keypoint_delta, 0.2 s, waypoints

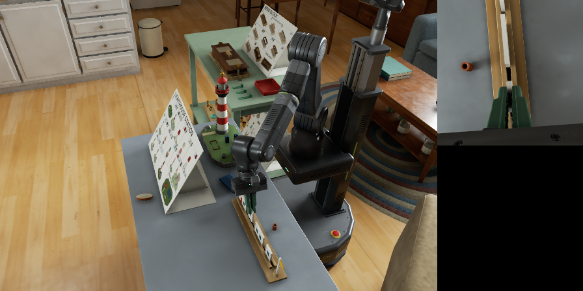R 105 926 782, 10 93 -35, -96 -1 -29, 5. Base. Camera 1739, 0 63 77, 100 1 0

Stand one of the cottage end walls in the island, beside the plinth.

R508440501480500493488500503 B500500500
